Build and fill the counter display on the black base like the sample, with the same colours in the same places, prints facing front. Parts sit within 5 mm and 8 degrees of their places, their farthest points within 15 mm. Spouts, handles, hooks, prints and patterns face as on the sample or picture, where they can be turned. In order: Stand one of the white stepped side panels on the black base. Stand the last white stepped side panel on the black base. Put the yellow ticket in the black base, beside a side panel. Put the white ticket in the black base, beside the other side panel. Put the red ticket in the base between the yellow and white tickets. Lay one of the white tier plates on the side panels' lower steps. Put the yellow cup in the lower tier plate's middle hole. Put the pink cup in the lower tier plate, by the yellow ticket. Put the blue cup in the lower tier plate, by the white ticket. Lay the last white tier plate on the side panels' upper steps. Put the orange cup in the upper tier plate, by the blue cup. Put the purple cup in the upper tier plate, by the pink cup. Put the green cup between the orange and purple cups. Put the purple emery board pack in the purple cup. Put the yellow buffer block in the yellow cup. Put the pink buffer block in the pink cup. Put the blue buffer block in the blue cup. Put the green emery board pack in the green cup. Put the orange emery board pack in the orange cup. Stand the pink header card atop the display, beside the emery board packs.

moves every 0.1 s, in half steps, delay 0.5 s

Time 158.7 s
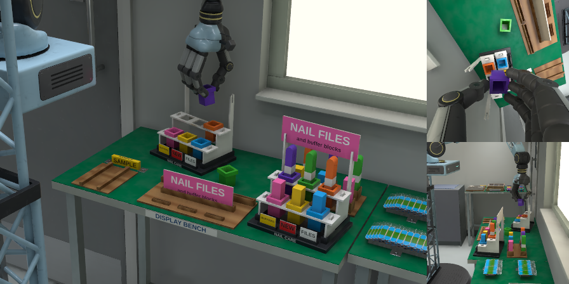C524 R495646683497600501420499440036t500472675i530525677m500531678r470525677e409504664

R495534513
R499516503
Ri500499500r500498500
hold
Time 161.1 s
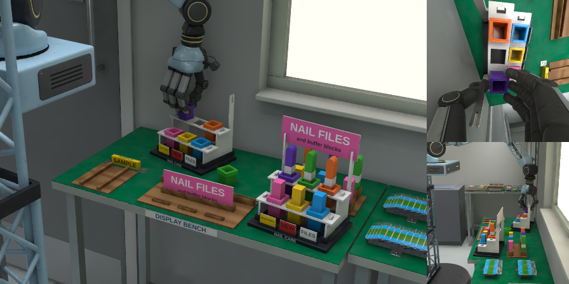C524 R485669701489599500433493426036t500472675i530524677m500531679r470524677e412522671

R500510500t500505499r500500499
Ri500501502m500492498r500500499
Rr500501500
Rt500504499i500501501m500494498r500500501
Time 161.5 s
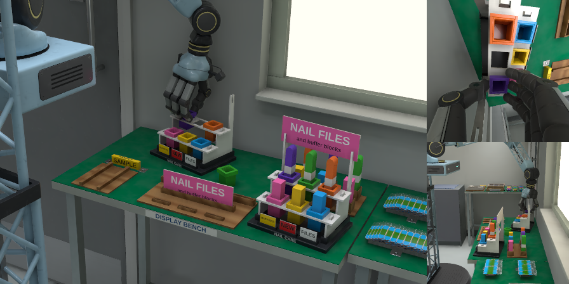C524 R486673701485599501433491426036t500471676i530524676m500531679r470524677e418525672

Rt500501499m500498499r500500501
R500512500t500499500i500501500m500501500r500499500
Rr500501499
Rt500499500m500501500
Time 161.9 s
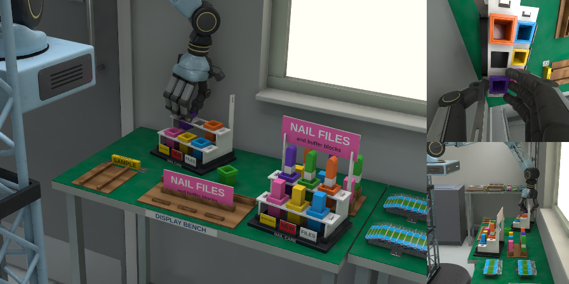C524 R486674701485599501433490426036t500471676i530523676m500531679r470524676e417525672

Rt500499500i500502501m500501500r500502500
Rt500496500i500504502m500503500r500504500
Rt500491500i500511503m500506500r500508501
R502506499i500515504m500505499r500509501
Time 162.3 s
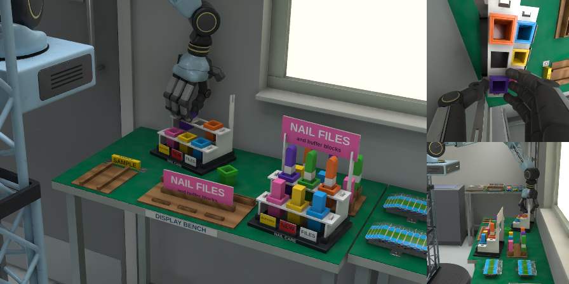C524 R486674701485599500433490426039t500470676i530523674m500532679r470524677e417525672

R502492499t500495500i500518505m500502499
R499476498503502501500i500519505m500499499r500504501
R500460496502510499500i500507502
R502452490500520500500i500497500m500499500r500502501
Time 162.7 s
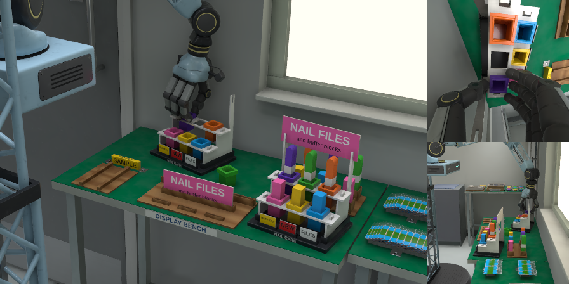C524 R486674701485599501433491426048t500465676i530525674m500536679r470529677e417525672

R503454479500528500500i500494499
R507458466499534498500i500495499
R509464456497536499500
R511472451497538499500
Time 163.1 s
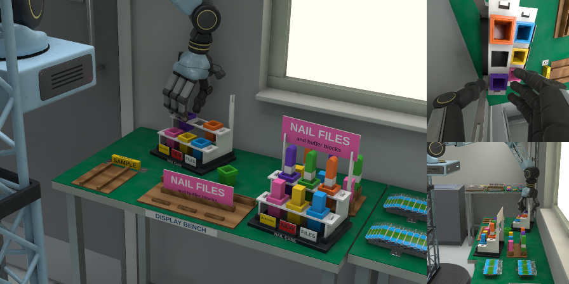C524 R486668700486599502430491429051t500462676i530542679m500536678r470535678e416521671

R516480449497538499500i500499500e490484493
R518484448496536500500e494490496
R519490450496536500500
R523496450497536499500
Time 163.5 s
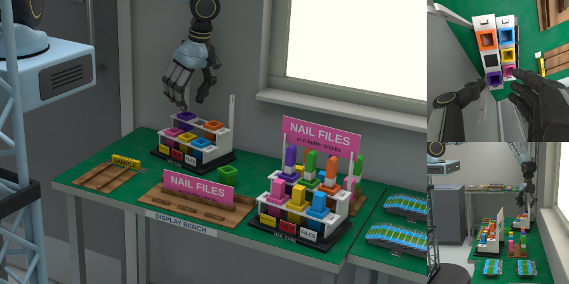C524 R487660693487599505414492450051t500462676i530537678m500536678r470536678e414513668

R527502448497536499500
R530506449496536500500
R530510451496538500500
R530512451496538502500
